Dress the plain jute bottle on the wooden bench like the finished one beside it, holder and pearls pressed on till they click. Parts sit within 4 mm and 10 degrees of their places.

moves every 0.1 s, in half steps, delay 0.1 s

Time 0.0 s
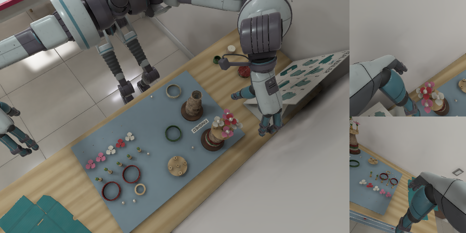C570 R376661295500600500556500417119t521486652i530630654m506630655e286682356 L559646309500600500443501582119t522514652i530370654m506370654e580645427

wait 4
R502500498
hold
R502500498
R502500498498498500500
R504500496
R504500496e505508492
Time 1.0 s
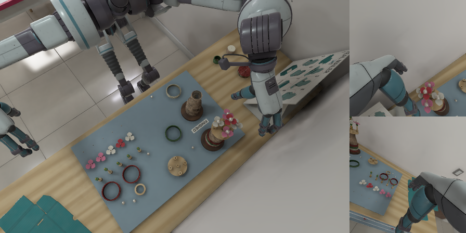C570 R377661294500600500557500418119t521486652i530630654m506630655e286681356 L559646309500600500443501582119t522514652i530370654m506370654e580645427

R506500497498500498500
R506500497
R506500497498498500500
R507498495
R507498495498498500500e505504492
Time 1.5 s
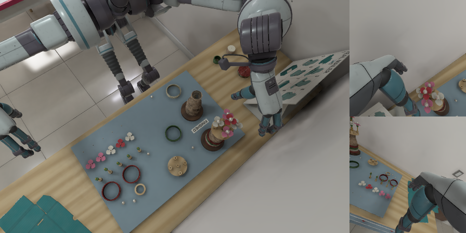C570 R378661294501600498557498418119t521486652i530630654m506630655e287682355 L559646309500600500443501582119t522514652i530370654m506370654e580645427

R507500495e507506491
R509500495496498500500e505510492
R509500495e505504492
R509500495498498498500e505502494
R511498493498498498500e505504492
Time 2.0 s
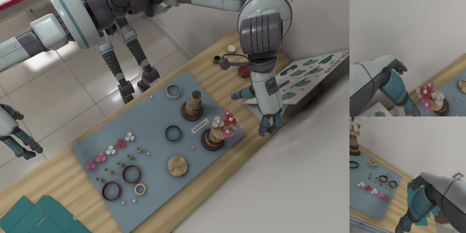C570 R380661292501600496559496419119t521486652i530630654m506630655e288683353 L559646309500600500443500582119t522514652i530370654m506370654e580645427

R511500493e505502492
R511500495496498500500e507504491
R511498495e507504491
R511498495e505508490
R513500493498498498500e507504491
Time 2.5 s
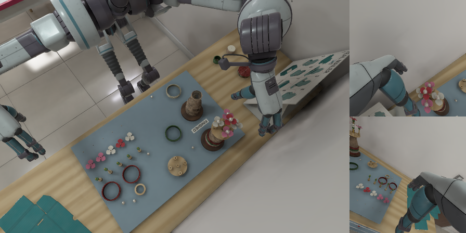C570 R383660290502600494560494420119t521486652i530630654m506630655e289684351 L559646309500600500443500582119t522514652i530370654m506370654e580645427

R513502493e505506492
R513500495498498498500e507506491
R513500495e507504491
R513502495500500498500e507504491
R515502496500500498500e507504491
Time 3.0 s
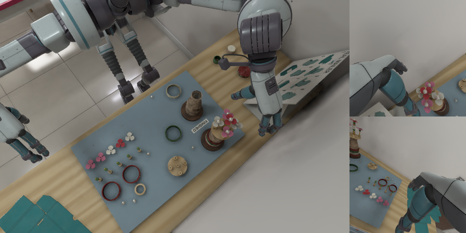C570 R386661289504600493561492421119t521486652i530630654m506630655e291685348 L559646309500600500443500582119t522514652i530370654m506370654e580645427

R514504498500498496500e509506491
R516500498e509506489
R514502498e509504489
R517502496500500498500e509506487
R517500496502498498500e509504487
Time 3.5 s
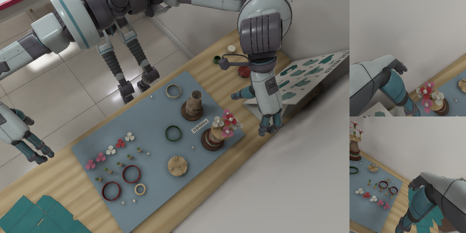C570 R390661288506600493561491421119t521486652i530630654m506630655e293686346 L559646309500600500443500582119t522514652i530370654m506370654e580645427

R518502498502498498500e509504487
R518498498500498498500e511500487
R518502498e511504487
R518498498500498498500e509506487
R520500498e512502485
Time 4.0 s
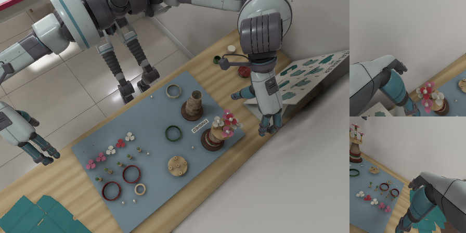C570 R395661287507600494562491422119t521486652i530630654m506630655e296686342 L559646309500600499443501582119t522514652i530370654m506370654e580645427

R520500498500498496500e511504487
R520498498e511502487
R520500500502500498500e514498485
R522498500502500498500e516494484
R524498501502498498500e516496484
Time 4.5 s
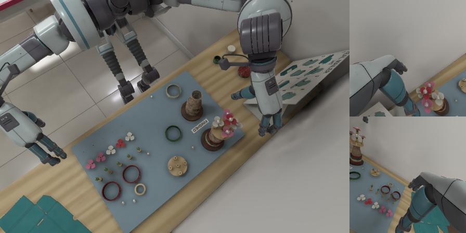C570 R400661287509599495563491423119t521486652i530630654m506630655e299686339 L559646309500600500443500582119t522514652i530370654m506370654e580645427

R524500501502498498500e514504483
R522498500502500498500e516496484
R524500503502500498500e516498484
R524496503502498498500e516496484
R524498505502498498500e514496485
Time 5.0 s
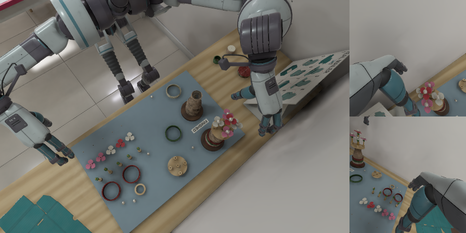C570 R406661287510599497563492423119t521486652i530630654m506630655e302684335 L559646309500600500443501582119t522514652i530370654m506370654e580645427

R524496503504500498500e518494482
R524498503e516494484
R524496503e516488486
R522496504502498500500e509490489
R522494504e513486487
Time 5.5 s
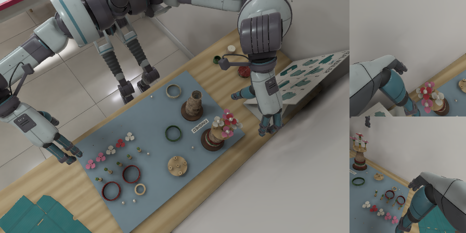C570 R412660288510599500563493423119t521486652i530630654m506630655e306683331 L559646309500600500443500582119t522514652i530370654m506370654e580645427

R522494504e513486487
R522494504502500500500e513484487
R522494504e511482489
R520494504e511482491
R519494506500500502500e509482491
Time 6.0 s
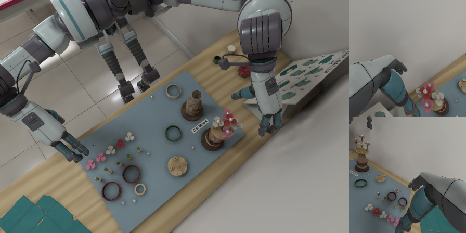C570 R417659289510599502564495423119t521486652i530630654m506630655e310679327 L559646309500600500443501582119t522514652i530370654m506370654e580645427

R517494506e511480491
R517492506e509478493
R518492504502502500500e511480491
R516492504502502502500e509482491
R514494504e509482493
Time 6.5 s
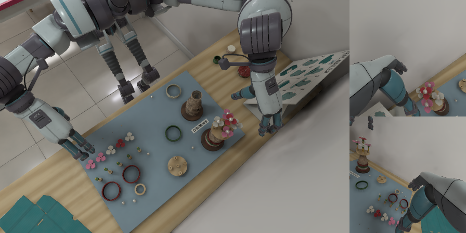C570 R422657291508600502564496423119t521486652i530630654m506630655e312675325 L559646309500600500443500582119t522514652i530370654m506370654e580645427

R513492505500500502500e502482496
R511492505500502502500e504478496
R512492503e504480496
R512494503500502502500e504480496
R512494503500502502500e504480496
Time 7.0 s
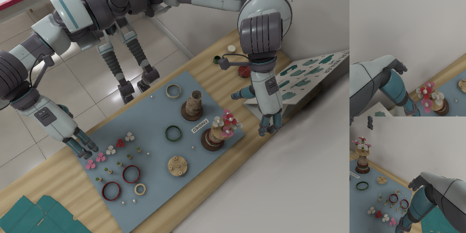C570 R425655292506600502563498422119t521486652i530630654m506630655e314670324 L559646309500600500443501582119t522514652i530370654m506370654e580645427

R510492503498502502500e504482496
R508494503498502502500e502484496
R506494503500502502500e504482498
R506494503500502502500e504480498 Le500498502
R506494503500502502500e500482502
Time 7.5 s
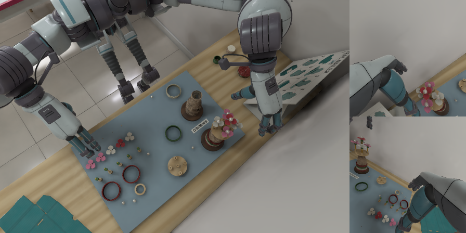C570 R427653292505600502561499421119t521486652i530630654m506630655e315665323 L559646309500600500443500582119t522514652i530370654m506370654e580645427

R506494503500502502500e502484500
R506492501500502502500e502482500
R504494502500502502500e500488500
R502494502498502502500e502488500
R502496500498502502500e502484502
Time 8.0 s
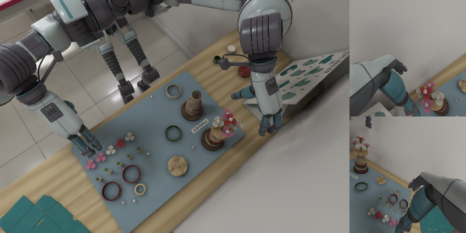C570 R429652293503600501560500420119t521486652i530630654m506630655e316661323 L559646309500600500443501582119t522514652i530370654m506370654e580645427

R502496500500502502500e500486502
R502496500500502502500e498490502
R502496500e502490500
R500496500500502500500e502488502
R500496502500504500500e500490502
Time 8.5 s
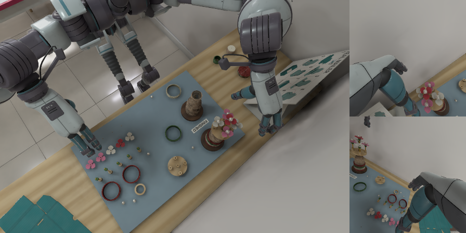C570 R429651293501600501559500419119t521486652i530630654m506630655e316658323 L559646309500600500443500582119t522514652i530370654m506370654e580645427

R500496502e500492502
R502496500498502502500e500488502
hold
R500498500
hold
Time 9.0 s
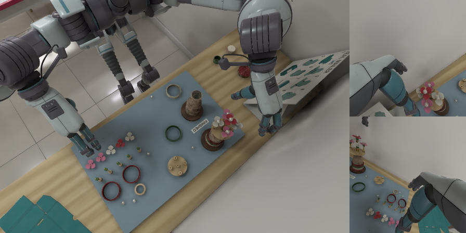C570 R430650293500600500557500418119t521486652i530630654m506630655e316655323 L559646309500600500443501582119t522514652i530370654m506370654e580645427

R500498500
hold
hold
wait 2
B498499500
B492494502
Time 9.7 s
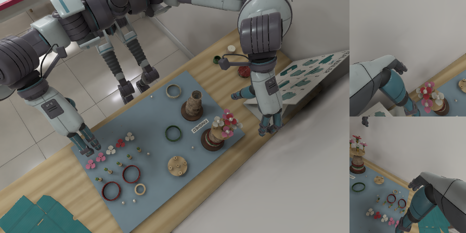C570 R429650293500600500557500418119t521486652i530630654m506630655e316655323 L559646309500600500443501582119t522514652i530370654m506370654e580645427

B482486506
R494498503500502500500 B471478509
B462471511
B456467513
B455465514
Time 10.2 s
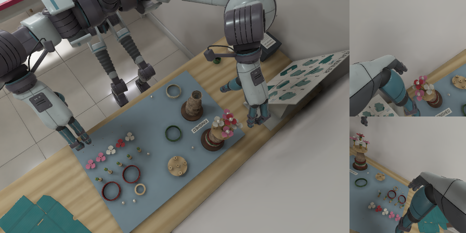C570 R419650299500600500558500419119t521486652i530630654m506630655e308655325 L548646318500600500441500581119t522514652i530370654m506370654e569645434

B457467513
B462471511
B470478509
R504502498 B481485506
B492494503
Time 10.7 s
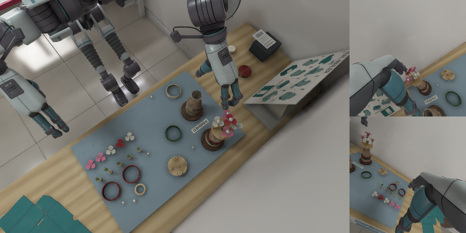C570 R402649306500600500562500421119t521486652i530630654m506630655e289655328 L530645331501600499438501578119t522514652i530370654m506370654e546645448

hold
hold
hold
hold
hold
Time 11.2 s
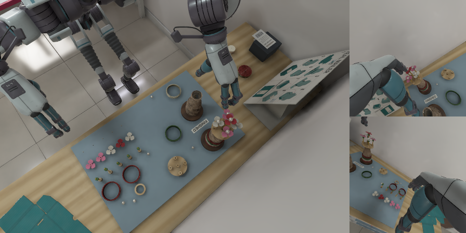C570 R403650306500600500562500422119t521486652i530630654m506630655e288655328 L531646331500600500437500578119t522514652i530370654m506370654e543645450

hold
hold
hold
hold
hold
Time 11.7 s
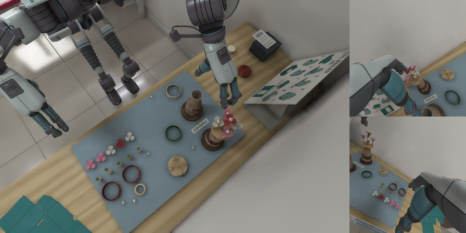C570 R402650306500600500562500422119t521486652i530630654m506630655e287655328 L530646331500600500438500578119t522514652i530370654m506370654e543645450

Lm500501500
Li498500500m500518500
Li495500500m500549485
Li493500499m502566457
Li494500499m503552443
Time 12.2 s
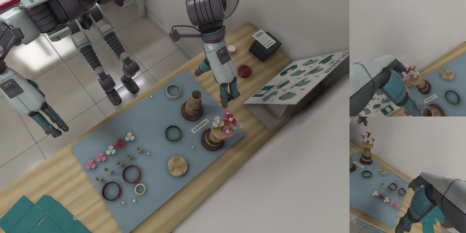C570 R402650306500600500562500422119t521486652i530630654m506630655e287655328 L530646331500600500438501578104t522514652i526371653m506407646e543645450

Lm503524457
hold
Lm500501494
hold
hold
L497476490500504504500t500499500i500507502
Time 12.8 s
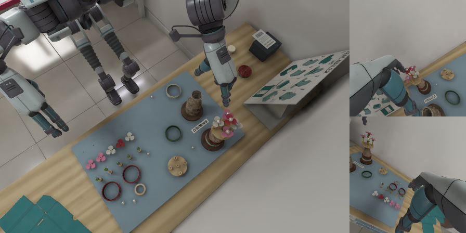C570 R402650306500600500562500422119t521486652i530630654m506630655e287655328 L530646331500600500438501578086t522514652i522371653m509445593e543645450

L491454475497506506500t500496501i500512502
L476454443497510510500t500493501
L463478414497512510500t500491501i500507500
L457496395497512512500i500504500e454492421
L456502391495512511500t500494500e451496418
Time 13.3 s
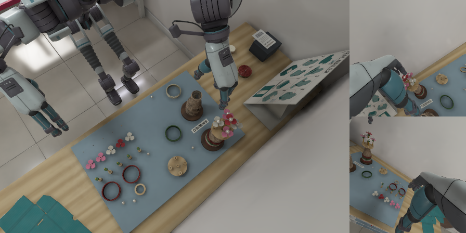C570 R402649307500600500562500422119t521486652i530630654m506630655e287655328 L525638321494600498443498582072t522507653i522383655m508445593e538642440

L457502393493512511500t500495500e448496422
L457502395493512511500t500498500i500503500
L457502395493512511500t500494501i500508501m500501497
L455504393495512511500t500498500i499500500m500501500
L451510394495512511500
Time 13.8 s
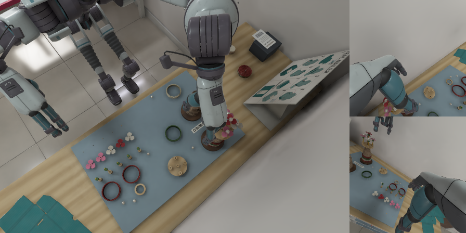C570 R402650307500600500562500422119t521486652i530630654m506630655e287655328 L514638294483598496452495588062t522499653i522389655m508445593e523640419

L445520399493512511500m500500501
L439536411493512511500i500498500e432512438
L434548422493512511500e445520450
L432564438493512511500
L429574454493514511500
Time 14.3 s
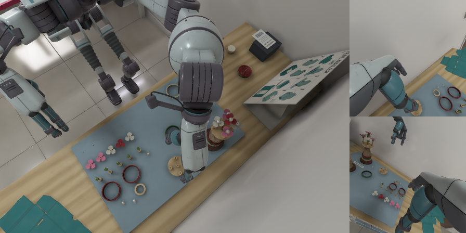C570 R402650306500600500562500422119t521486652i530630654m506630655e288655328 L499645270472596496463493593062t522498653i521386655m508446593e503641400

L429586468495512513500
L428588476495512513500
L430590478495512513500e509574493
L430590480495514513500e505568492
L428588480496514514500
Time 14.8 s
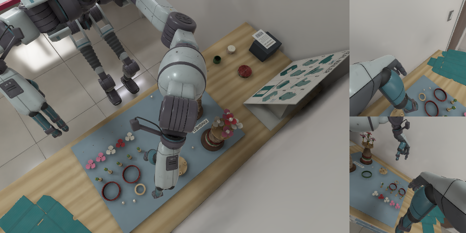C570 R402650306500600500562500422119t521486652i530630654m506630655e287655328 L480665262461592495475495597062t522498653i521386655m508446593e502658396

L428588480496512514500
L428588478495512513500e491552489
L428590478495512513500e495530493
L428588480495512513500e495514493
L428588480496512514500e487516495
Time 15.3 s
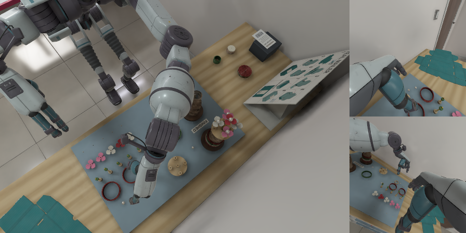C570 R402650306500600500562500422119t521486652i530630654m506630655e287655328 L462687256451587497487496599062t522498653i521386655m508446593e500671393

L430588480496514514500e479512490
L430588478495514513500e472518483
L432590479495512511500e464532480
L436590481497510512500e458542479
L455576487497508508500e467540486
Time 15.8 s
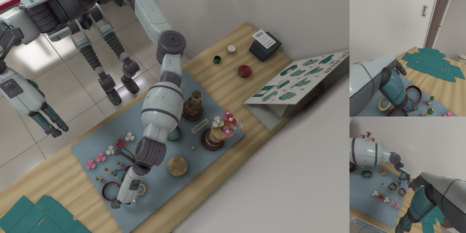C570 R402650306500600500562500422119t521486652i530630654m506630655e287655328 L443710251441581500499499600062t522498653i521386655m508446593e494676389

L477560493e481536492
L494534497e494520499
L498512500
hold
hold
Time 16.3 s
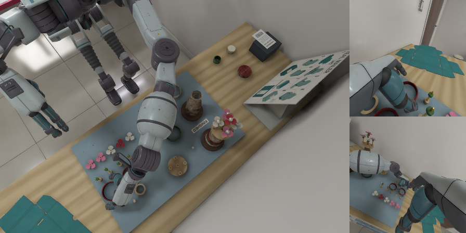C570 R402650306500600500562500422119t521486652i530630654m506630655e287655328 L437722249439579501502500600062t522498653i521386655m508446593e489683387

hold
L502514498
L504528498
L504536498
L506528499
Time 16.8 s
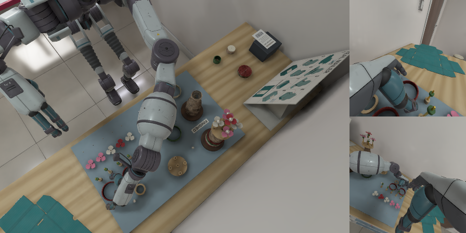C570 R402650306500600500562500422119t521486652i530630654m506630655e287655328 L437725249439579502502500600062t522498653i521386655m508446593e489685387

L504518498
hold
hold
hold
L500502500
L500506500
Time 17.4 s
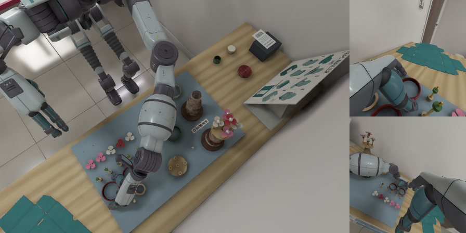C570 R402650306500600500562500422119t521486652i530630654m506630655e287655328 L437729249439579501502500600062t522498653i521386655m508446593e488687387

L500510500
L500512500
L500512500
L500512500
L500500500t499500500
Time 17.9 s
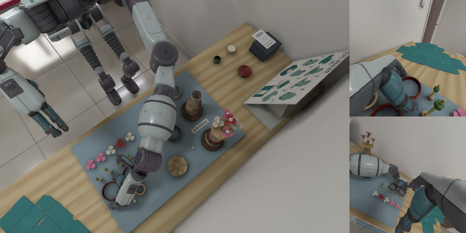C570 R402650306500600500562500422119t521486652i530630654m506630655e287655328 L438731249439579501502500600062t522498653i521386655m508446593e488688387

hold
Lt498501500
hold
hold
hold
L500498502t500497500i500502500
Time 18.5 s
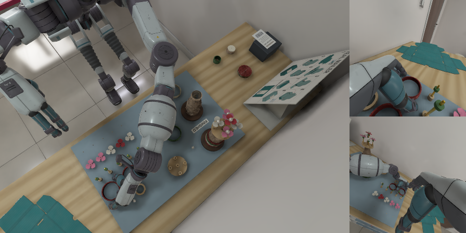C570 R402650306500600500562500422119t521486652i530630654m506630655e287655328 L438731249439579501502500600062t522498653i521386655m508446593e488688387

L502498502500500502500t500493500i500506500
L502498502t500490500i500509500
Lt500489500i500510500
Lt500490500i500510500
Lt500499500i501501500
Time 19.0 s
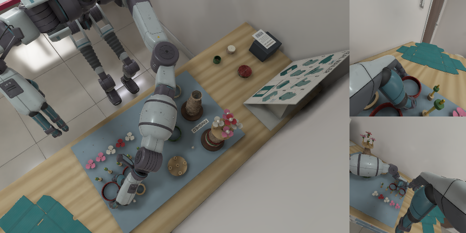C570 R402650306500600500562500422119t521486652i530630654m506630655e287655328 L438730249438579501502500600048t522489653i521394655m508446593e488689387

Lt500496500i501505500m500500497
Lt500494500i501506500m500501496
Lt500492500i500508500m500500496
L500496500t500491500i500509500m500500496
L500474500m500500496
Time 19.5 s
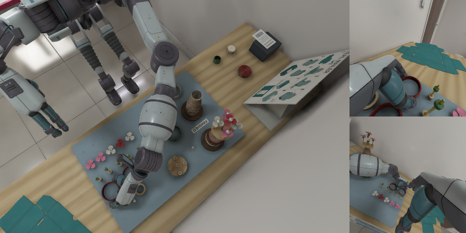C570 R402650306500600500562500422119t521486652i530630654m506630655e287655328 L438730249438579501502500600048t521489653i521395655m509446588e488689387

L504448502500498500500m500500496
L522424517500490500500t501492500m500500496
L544416535500482500500e588438544
L561412547500476500500m500500496
L565410551500474500500
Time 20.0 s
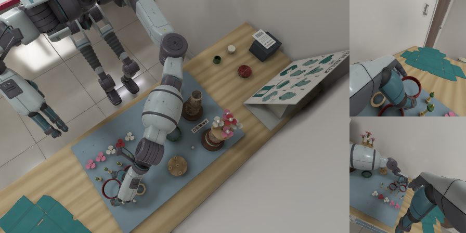C570 R402650306500600500562500422119t521486652i530630654m506630655e287655328 L443715253438579496494500600048t521489654i521395655m509446583e498680392

L565414553500474500500
L564416555502476500500m500498498e575418570
L568426562502476500500e569420572
L571432568502476500500e566424580
L574446576500480500500e565438586
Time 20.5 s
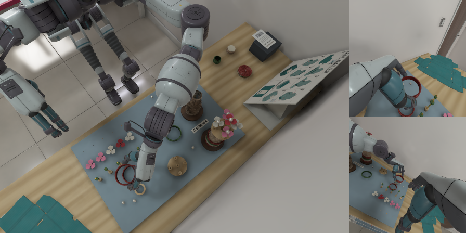C570 R402650306500600500562500422119t521486652i530630654m506630655e287655328 L460694267441579482471500596049t521489654i521395655m509444579e519660409

L576456581500484500500e563454589
L575472585502486500500e562470593
L575478589502486500500e556474595
L575486591502486500500e552478596
L575488591502486500500e549484602
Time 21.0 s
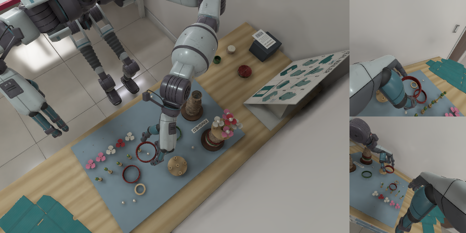C570 R402650306500600500562500422119t521486652i530630654m506630655e287655328 L479685288445579473457501590049t521489654i521395655m509444579e536648433

L574488593502486500500e543486601
L574492593502486500500e539490603
L574490593502486500500e535494604
L572484592502486500500e529496602
L570488594502486500500e525500603
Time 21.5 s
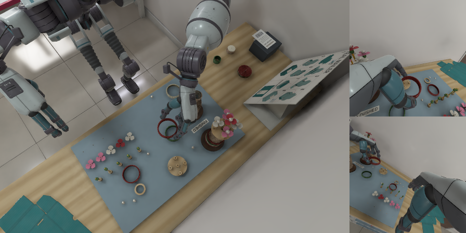C570 R402650306500600500562500422119t521486652i530630654m506630655e287655329 L498682311449579466445500583049t521489654i521395655m509444579e547645459

L570486594500488500500e521500607
L570486594502490500500e517504606
L572486592502494500500e513514602
L575486589e509520600
L576490583e506522595
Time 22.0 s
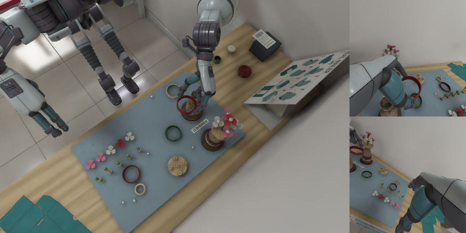C570 R402650306500600500562500422119t521486652i530630654m506630655e287655329 L516679335452578461437500578049t521489654i521395655m509444579e552646487

L557504565e502518571
L538516542
L516516518
L506508505
hold
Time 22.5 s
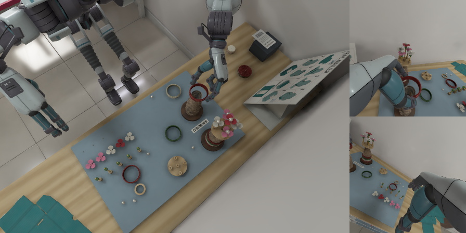C570 R402650307500600500562500422119t521486652i530630654m506630655e287655329 L527681347452579461438500578049t521489654i521395655m509444579e553651503

hold
hold
L498516502
L494536503
L496560504
L498572502e504524504
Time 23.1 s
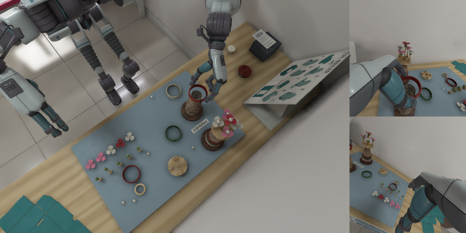C570 R402650306500600500562500422119t521486652i530630654m506630655e287655329 L526684347452579462438500578049t521489654i521395655m509444579e553652503

L500580502e504524504
L500582500e504526500
L500582500e504524496
L498582500
L498582502
